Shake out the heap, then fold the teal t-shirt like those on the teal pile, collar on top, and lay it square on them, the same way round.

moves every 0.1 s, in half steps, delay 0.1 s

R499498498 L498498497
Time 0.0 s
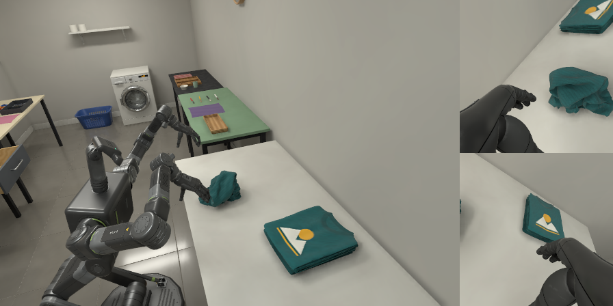C530 R448692484500600500600500501096t515488623i521606624m504606625r487607622l472604602e427660406 L427682591500600500400500499096t515512623i521394624m504394625r487393622l472396602e353686618

B500503503
B501512509
L498498501 B501524519
B501536528
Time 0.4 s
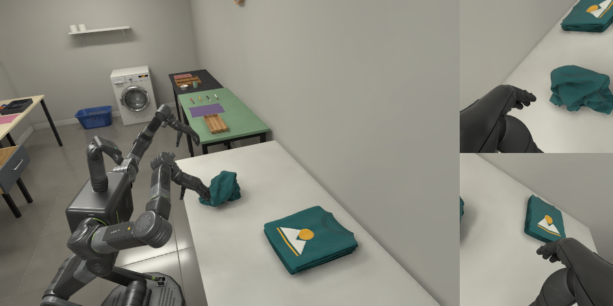C530 R448691488500600500600500503096t515488623i521606624m504606625r487607622l472604602e428660409 L426681594500600500400500497096t515512623i521394624m504394625r487393622l472396602e352686620

B501545535
B502551540
B501556543
B501556544
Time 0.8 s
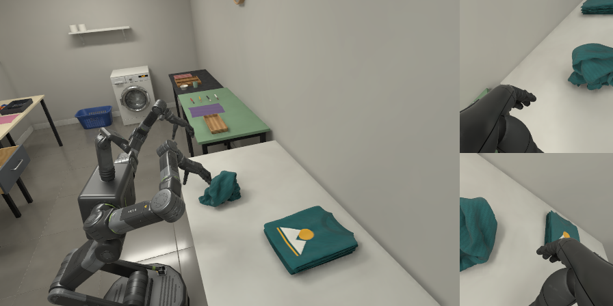C530 R446692521500600500599500514096t515488623i521606624m504606625r487607622l472604602e434660436 L413682623500600500401500486096t515512623i521394624m504394625r487393622l472396602e338686638

B501553542
B501549539
B501540532
B501531525
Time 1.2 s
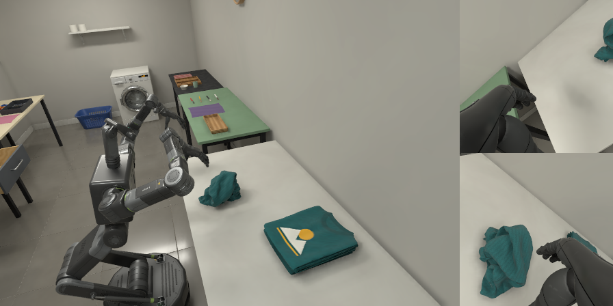C530 R440692556500600499597500525096t515488623i521606624m504606625r487607622l472604602e439660471 L395682654500600499403500475096t515512623i521394624m504394625r487393622l472396602e318686660

B501520516
R500498493 B501508506
hold
hold
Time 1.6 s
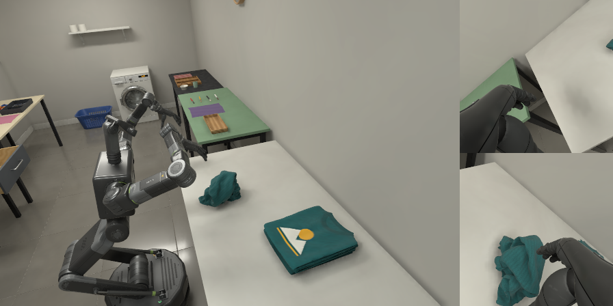C530 R437691567500600500596500529096t515488623i521606624m504606625r487607622l472604602e439661485 L388682663500600500404500471096t515512623i521394624m504394625r487393622l472396602e309685668

hold
hold
hold
hold
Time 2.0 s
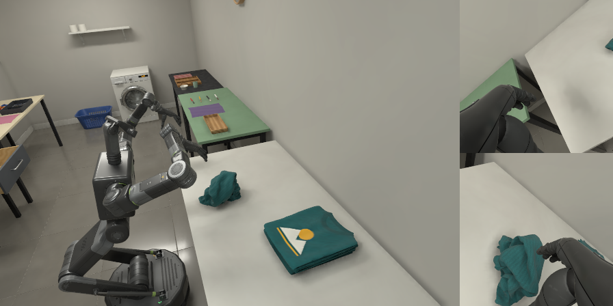C530 R438691566500600500596500529096t515488623i521606624m504606625r487607622l472604602e439660485 L388682662500600500404500471096t515512623i521394624m504394625r487393622l472396602e310686668

hold
hold
R501514497501504497500t500505501i500495501m500494500r500495500l500496502e497492502
R503532501501510494500t500511501i500489501m500489500r500489500l500492504e492482503
